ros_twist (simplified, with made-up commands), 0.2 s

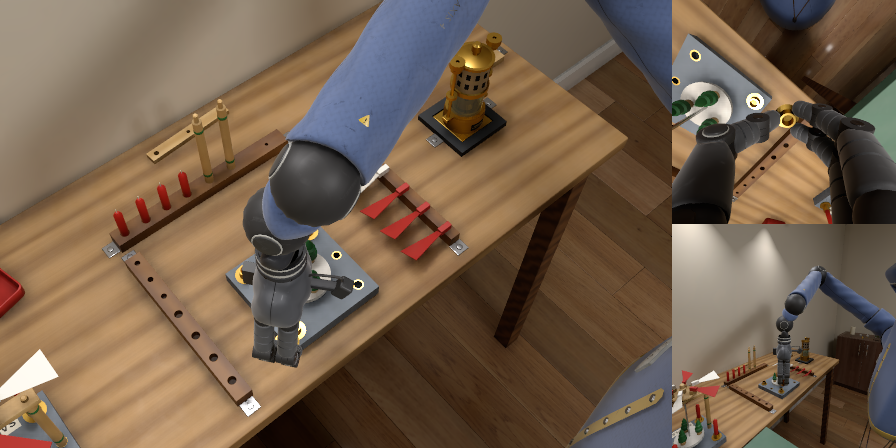R 549 184 976, -1 3 -100, -45 89 4, 12, tips 0 -15 176, 15 19 179, -15 20 178. Base. Camera 193 506 1972, 35 -42 -84, -76 -64 0

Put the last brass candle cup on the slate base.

twist: {linear: {x: -0.063, y: -0.175, z: 0.034}, angular: {x: 0.01, y: 0.00, z: 0.71}}
gripper: {position: 0.000}
thumb: {thumb_x: 0.000, thumb_y: 0.000, thumb_z: 0.000}
index: {index_x: 0.000, index_y: 0.000, index_z: 0.000}
middle: {middle_x: 0.000, middle_y: 0.000, middle_z: 0.000}
cmd_vel: {linear: {x: 0.000, y: 0.000}, angular: {z: 0.00}}
